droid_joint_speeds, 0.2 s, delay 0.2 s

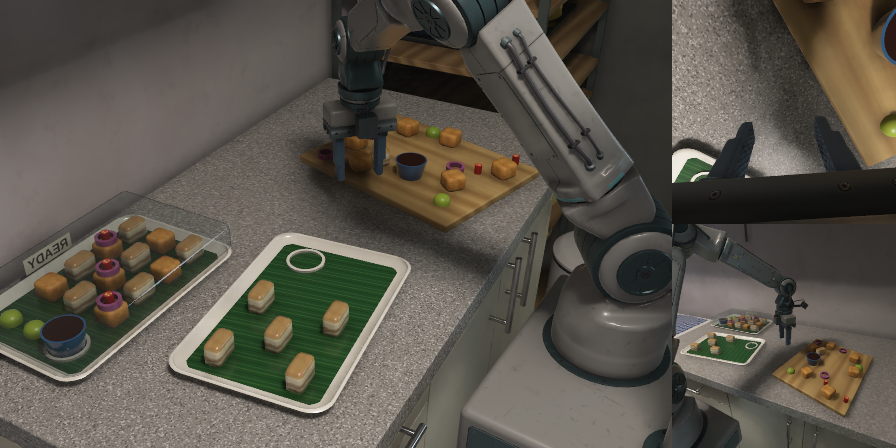R joints -34 34 -60 108 34 59 -2, 519 -95 84, -1 -1 -100, -62 -78 1, 56. Torso joints 518. Camera -81 850 682, 48 -70 -53, -82 -57 0

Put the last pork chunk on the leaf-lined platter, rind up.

[0.33, -0.01, 0.25, -0.13, -0.11, -0.01, -0.73, 0.49, 0.000]
